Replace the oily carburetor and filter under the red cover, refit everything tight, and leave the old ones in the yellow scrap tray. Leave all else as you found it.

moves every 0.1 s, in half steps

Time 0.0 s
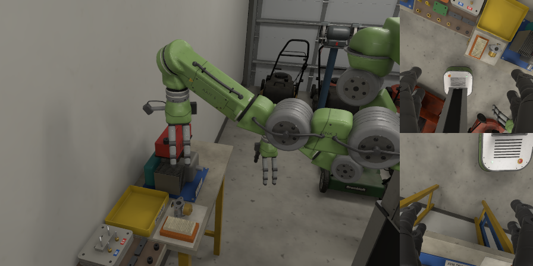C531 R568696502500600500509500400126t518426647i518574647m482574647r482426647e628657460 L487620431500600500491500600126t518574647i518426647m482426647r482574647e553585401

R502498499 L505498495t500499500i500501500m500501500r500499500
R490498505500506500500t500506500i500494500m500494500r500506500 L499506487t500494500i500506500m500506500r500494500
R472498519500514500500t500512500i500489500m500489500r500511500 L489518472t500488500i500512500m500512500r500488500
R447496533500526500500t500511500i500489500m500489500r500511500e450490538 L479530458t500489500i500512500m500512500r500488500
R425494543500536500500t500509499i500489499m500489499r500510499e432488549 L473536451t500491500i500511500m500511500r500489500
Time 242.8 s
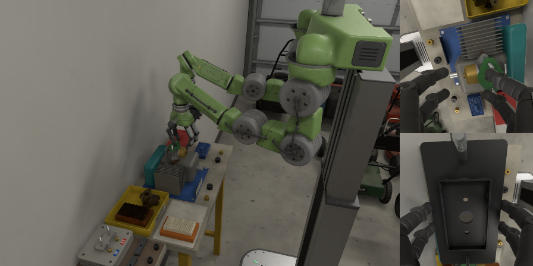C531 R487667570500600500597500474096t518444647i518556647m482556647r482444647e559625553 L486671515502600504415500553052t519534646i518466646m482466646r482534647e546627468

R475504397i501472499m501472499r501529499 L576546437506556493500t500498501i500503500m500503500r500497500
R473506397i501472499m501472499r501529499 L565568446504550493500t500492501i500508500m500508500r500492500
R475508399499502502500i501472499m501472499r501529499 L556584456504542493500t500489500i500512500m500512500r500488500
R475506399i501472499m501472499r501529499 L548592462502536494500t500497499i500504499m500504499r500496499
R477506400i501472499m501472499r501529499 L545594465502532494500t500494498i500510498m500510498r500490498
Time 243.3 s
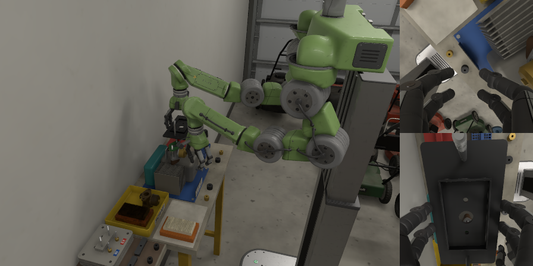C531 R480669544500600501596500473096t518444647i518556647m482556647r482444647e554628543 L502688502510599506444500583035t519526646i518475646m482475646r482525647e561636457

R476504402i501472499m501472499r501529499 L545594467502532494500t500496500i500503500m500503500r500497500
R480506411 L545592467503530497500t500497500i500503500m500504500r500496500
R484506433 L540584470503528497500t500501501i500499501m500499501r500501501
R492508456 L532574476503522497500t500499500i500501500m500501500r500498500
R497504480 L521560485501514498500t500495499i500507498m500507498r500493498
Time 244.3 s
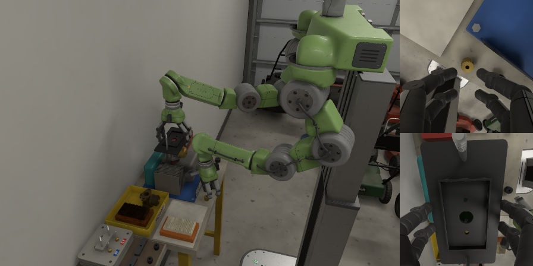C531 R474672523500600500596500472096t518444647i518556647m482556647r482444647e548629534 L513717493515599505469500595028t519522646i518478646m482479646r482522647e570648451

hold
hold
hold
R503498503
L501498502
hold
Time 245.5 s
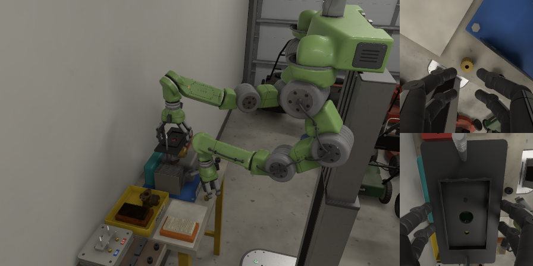C531 R474672524500600500596500472096t518444647i518556647m482556647r482444647e549629534 L513717493516599505469500595028t519522647i518478646m482479647r482522647e570649451

R501508502
R504508501
R504508501
R504508501
R502508499
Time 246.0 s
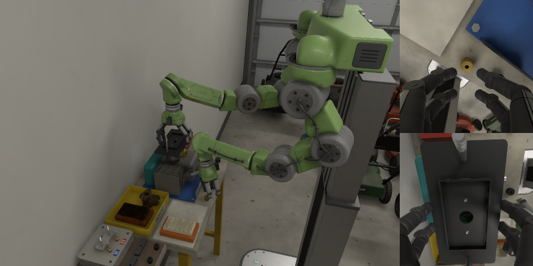C531 R474675524500600500596500472096t518444647i518556647m482556647r482444647e549631535 L513717493516599505469500595028t519522647i518478646m482479647r482522647e570649451

R502508499
R502508501
R502508501
R502508501
R504508501
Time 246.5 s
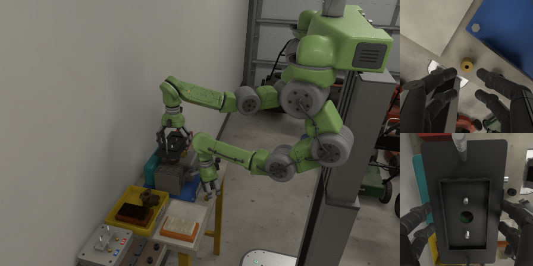C531 R474677524500600500596500472096t518444647i518556647m482556647r482444647e549632535 L513717493516599505469500595028t519522647i518478646m482479647r482522647e570649451

R504508501
R504506501
R502502499
hold
hold
hold
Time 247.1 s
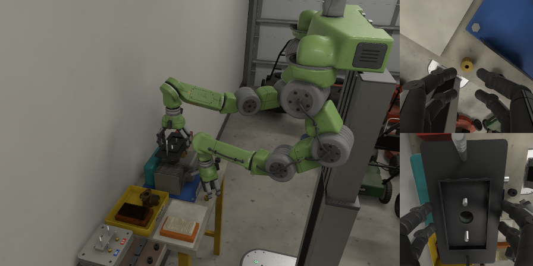C531 R474679524500600500596500472096t518444647i518556647m482556647r482444647e549633535 L513717493515599505469500595028t519522647i518478646m482479647r482522647e570649451

L500508500501500502500
L498518499
L500524500
L500522500t500497500i500503500m500503500r500497500
L502514501t500492500i500508500m500508500r500492500
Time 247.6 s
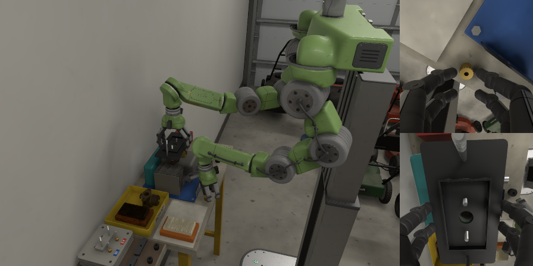C531 R474679524500600500596500472096t518444647i518556647m482556647r482444647e549633535 L513722493515599505469500595025t519520647i518479647m482480647r482521647e569650451

Lt500498499i500502499m500502499r500498499
Lt500493497i500511496m500511496r500489496
Lt500496500i500504500m500504500r500496500
Lt500500501i500499501m500502501r500498501
Lt500503501i500497501m500500502r500500502
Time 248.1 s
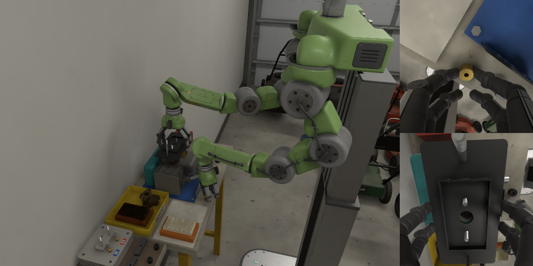C531 R474679524500600500596500472096t518444647i518556647m482556647r482444647e549633535 L513722493514599505469500595017t519516647i518483647m482487646r482513646e569650451

Lt500497499i500506498m500503499r500497499
Lt500488496i500517494m500514494r500486494
Lt500482493i500525489m500522489r500478489
Lt500482492i500525488m500520490r500480490
Rt500514500i500479500m500479500r500521500 Lt500482492i500525488
R502500501t500505501i500493501m500493501r500507501
Rt500499500i500501500m500501500r500499500 L502496501t500482492i500525488
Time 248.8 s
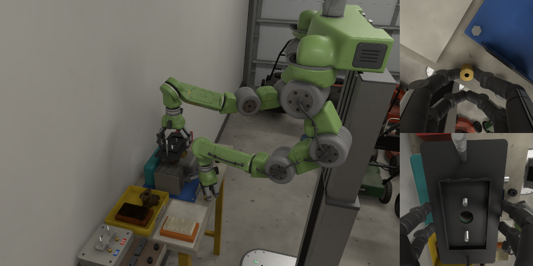C531 R474679524500600500596500472096t518443647i518556647m482556647r482444647e549633535 L513722493515599505469500595013t519514646i518486646m482495643r482505643e570650451

Rt500499500i500501500m500501500r500499500 L502480501
Rt500498500i500501500m500501500r500499500 L499460502
Rt500498500i500502500m500502500r500498500 L492444506500496500500
R504494501t500494500i500506500m500505500r500494500 L487434511500490500500
R503476503t500493500i500508500m500507500r500491500 L476422518500484500500
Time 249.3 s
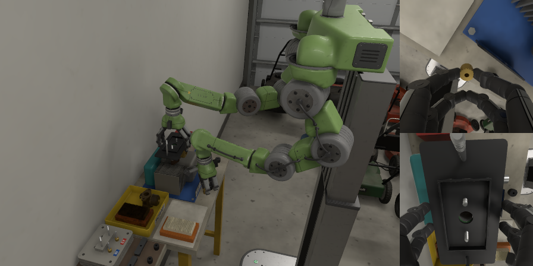C531 R474679524500600500596500472105t518439647i518560647m482560647r482440647e549633535 L511712495514599506466499594013t519514646i518486646m482495643r482505643e569647451

R503456505i500506500r500494500 L471412523500482500500
R505440510498500499500t501498500r500498500 L465406527500480500500
R510432517498496499500 L465406527498478499500
R515426535498488499500e508440517 L465406527498478499500e472478517
R522422552498482501500t500506500i500498500m500497500r500502500 L465406529500478500500
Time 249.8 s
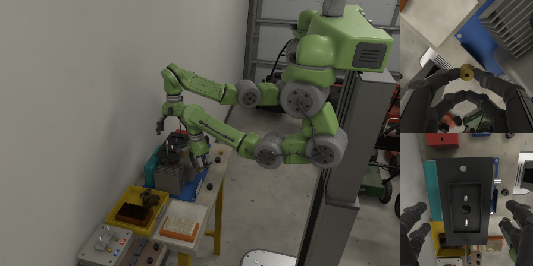C531 R476664528500600499597500475116t519434647i518566647m482565647r482434647e550623537 L502688501513599508449499586013t519514646i518486646m482495643r482505643e560640457

R532430571496476501500t500511500i500492500m500492500r500508500 L459410534501474498500
R543450583496470499500t500513500i500489500m500488500r500511500 L452420538501470498500
R553472592494466498500i500489500m500488500r500511500 L439434547500464500500
R561496592494464498500i500489500m500488500r500511500e545500540 L429452552499458502500e431464545
R566518583494464498500t500503500i500489500m500488500r500511500e545526532 L426470554499456502500e433468543
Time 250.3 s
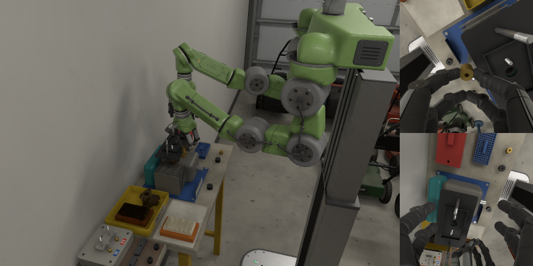C531 R486653549500600494600500502089t519448647i518553647m482551647r482447647e560615546 L487670512511599512426500567013t519514646i518486646m482495643r482505643e544630466

R566534573496466499500t500504500i500489500m500488500r500511500 L431484551500458500500
R563560556496472499500t500506500i500489500m500488500r500511500 L447496539502468501500
R559580542497476497500t500508500i500489500m500488500r500512500 L466502524501478502500
R558594531497478497500t500508500i500488500m500488500r500512500 L485506508
R558592529497478497500t500508500i500488500m500488500r500512500 L498502501501496502500
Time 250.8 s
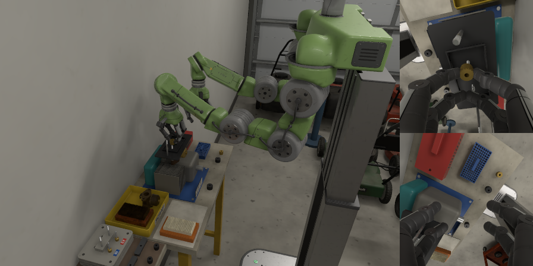C531 R501669563502599490596500527063t519457647i518536647m482533647r482464647e572628550 L475669521508599514412500547013t519514646i518486646m482495643r482505643e534627473

R561592528498478499500t500510500i500488500m500489500r500512500
R559592525498480499500t500512500i500493500m500495500r500507500
R560592523497480497500t500512500i500494500m500496500r500506500
R562590522497480497500t500512500i500496500r500504500
R563588518498480499500t500504499i500491498m500491498r500509498
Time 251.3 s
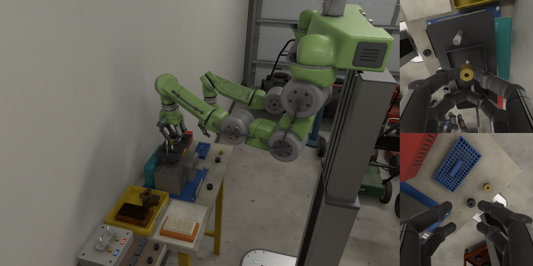C531 R515691570506599488590500543037t519472647i518525647m482524647r482476647e584640549 L475669521507599514412500547013t519514646i518486646m482495643r482505643e534628473

R565588514498480499500t500502500i500498500m500499500r500502500
R561582511498480499500t500502500
R552574509499482498500
R534562506i500501500
R516548501500496500500r500499500
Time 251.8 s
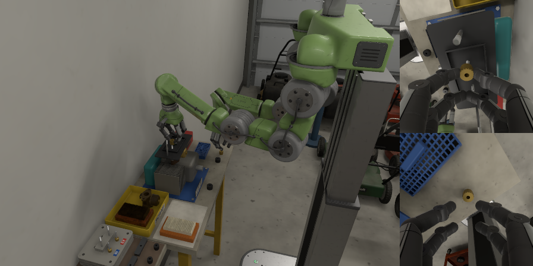C531 R530714573509599487582500557028t519478647i518522647m482522647r482479647e593647547 L475669521507599514412499547013t519514646i518486646m482495643r482505643e534628473

R506526500
hold
hold
hold
hold
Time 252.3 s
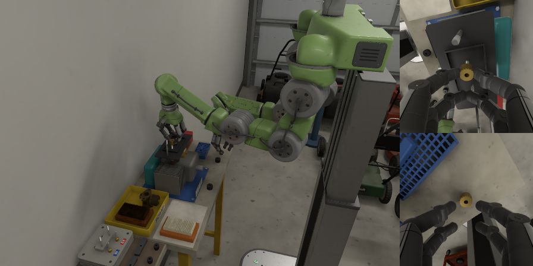C531 R531717574509599487582500558028t519478647i518522647m482522647r482478647e594648546 L475669521507599514412499547013t519514646i518486646m482495643r482505643e534628473

hold
R501498496 L501498496
hold
hold
L503500497
hold
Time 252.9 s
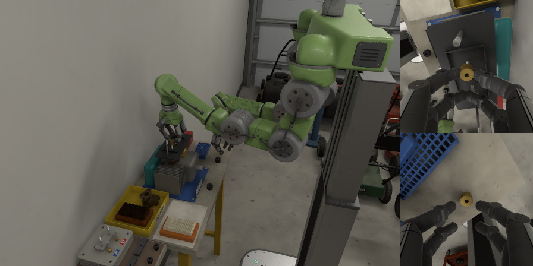C531 R531717573509599487582500558028t519478647i518522647m482522647r482478647e594648546 L475669521507599514412500547013t519514646i518486646m482495643r482505643e534628473

hold
L501502498
L501506498498500499500
L501508498
L501508498
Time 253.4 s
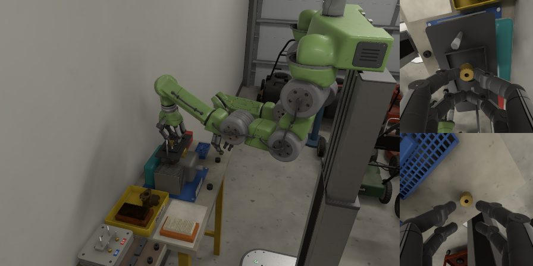C531 R531717573509599487582500558028t519478647i518522647m482522647r482478647e594648546 L475670521507599513412500547013t519514646i518486646m482495643r482505643e534628473

L502508499
L502508499
L502510499
L503510497
L503508497
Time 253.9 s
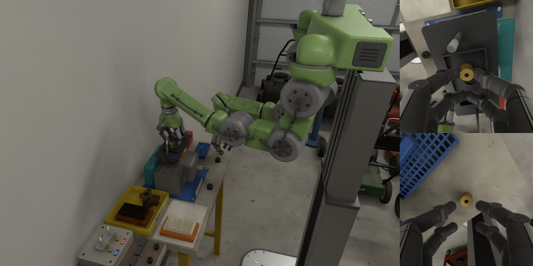C531 R531717573509599487582500558028t519478647i518522647m482522647r482478647e594648546 L474673521507599513412500547013t519514646i518486646m482495643r482505643e534630473

L503508497
hold
hold
hold
Re498514501 L506498493500548500500
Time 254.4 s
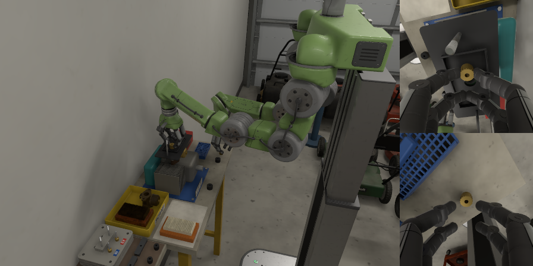C531 R531717573509599487582500558028t519478647i518522647m482522647r482478647e594648546 L475674521507599513413500549013t518515646i518486646m482495643r482505643e534630473

L512498489500598500500
L511498484500622500500
L509498484501616498500t500486494i500519492m500513494r500487494
L505498489500576500500t500495498i500507498m500504498r500496498
L504496495500524500500t500501500i500499500m500499500r500501500
